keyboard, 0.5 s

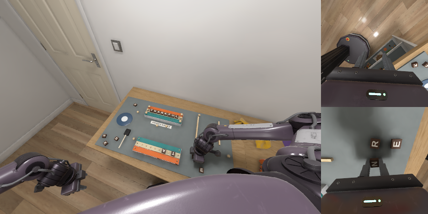R 214 738 208, 0 100 0, -20 0 -98, 25. L -384 666 71, -1 100 -1, -35 1 94, 47. Base. Head -14 50. Camera 1576, 0 77 64, 100 0 0

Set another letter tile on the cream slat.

R> a96 r42 w17 e2 x25
